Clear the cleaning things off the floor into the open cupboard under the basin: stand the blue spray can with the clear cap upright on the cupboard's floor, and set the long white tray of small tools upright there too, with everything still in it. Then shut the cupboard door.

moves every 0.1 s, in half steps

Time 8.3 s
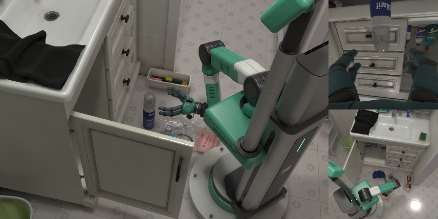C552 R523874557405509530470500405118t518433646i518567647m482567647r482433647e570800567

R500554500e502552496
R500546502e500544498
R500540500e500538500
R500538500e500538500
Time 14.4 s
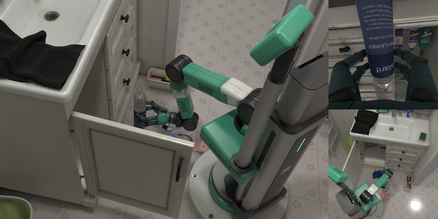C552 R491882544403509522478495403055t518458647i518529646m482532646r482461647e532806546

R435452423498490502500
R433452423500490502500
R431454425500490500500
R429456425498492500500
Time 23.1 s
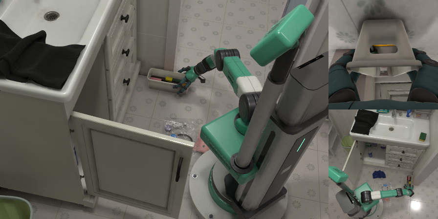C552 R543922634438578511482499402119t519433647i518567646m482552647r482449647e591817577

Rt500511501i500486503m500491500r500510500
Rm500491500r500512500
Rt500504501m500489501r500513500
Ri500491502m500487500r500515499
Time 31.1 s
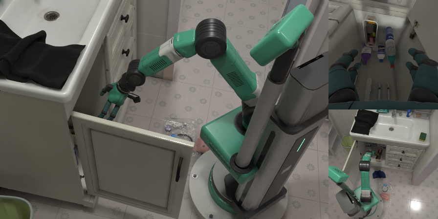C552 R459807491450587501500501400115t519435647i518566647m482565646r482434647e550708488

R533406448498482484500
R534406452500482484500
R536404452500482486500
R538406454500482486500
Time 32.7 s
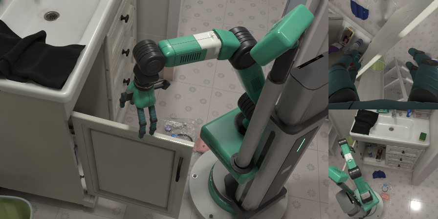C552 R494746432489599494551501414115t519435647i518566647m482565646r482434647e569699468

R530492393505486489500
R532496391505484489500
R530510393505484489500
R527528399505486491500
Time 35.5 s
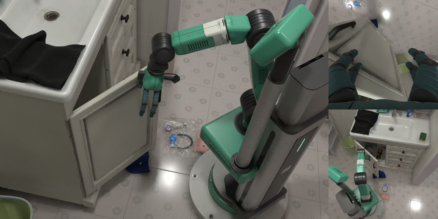C552 R500772475481598498508499400115t519434646i518566646m482565646r482437647e585693483

R441500567501518528500r500497499
R440500561502516529500
R443500553501514524500
R446500546501510522500
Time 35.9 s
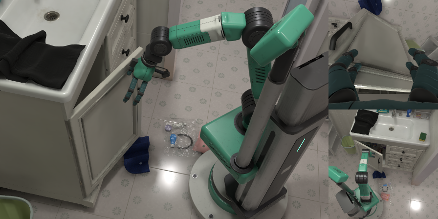C552 R485772490460592501495499400115t519435646i518566646m482565646r482435646e583693485

R451502536502508518500r500499500
R456502531502508516500
R458500527502506512500
R461500523501504510500
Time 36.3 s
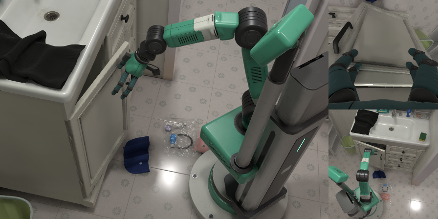C552 R475772497451587505491500400115t519435646i518566647m482565646r482435647e579694487

R466500518501502508500
R470500514501502504500
R470500514502502502500
R472500513500502502500
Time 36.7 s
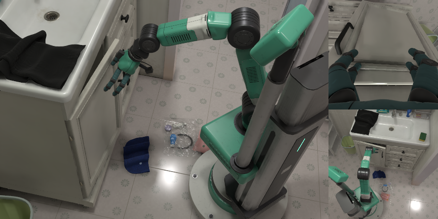C552 R469772500449586506489500401115t519435646i518566646m482565646r482435647e573696488

R474500511500502502500
R479500509500502502500
hold
R496500501
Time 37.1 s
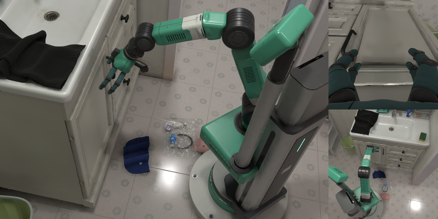C552 R465772502448585506488500401115t519435646i518566646m482565646r482435647e570697489

hold
hold
R519496496t500494500i500505500m500506500r500494500
R539492491t500491500i500508500m500509500r500491500
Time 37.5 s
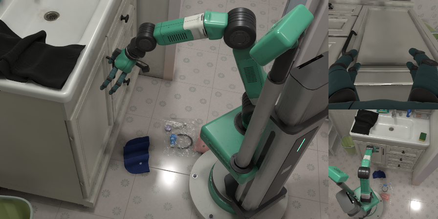C552 R467771501448585506488500401121t519431646i518569646m482569646r482431647e571697489

R560486487
R570486485
R574484485
R568486486
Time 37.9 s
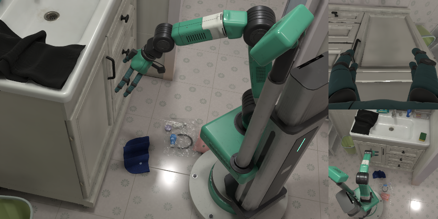C552 R480768498447585506488500401126t519426646i518574646m482574646r482426646e585693487

R556490489
R541492491
R523496495
hold
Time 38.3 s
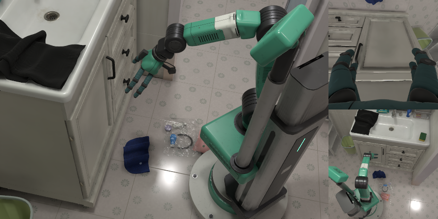C552 R489767496448585506488500401126t519426646i518574646m482574646r482426646e594691486

hold
hold
hold
hold
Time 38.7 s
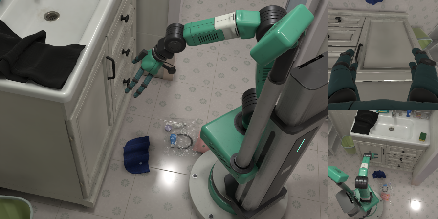C552 R489767496448585506488500401126t519426646i518574646m482574646r482426646e594691486

hold
hold
hold
hold
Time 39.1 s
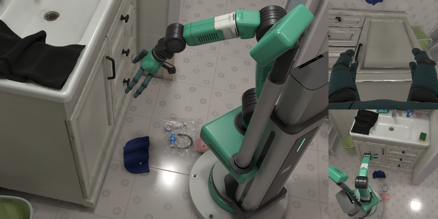C552 R489767496448585506488500401126t519426646i518574646m482574646r482426646e594691486

done
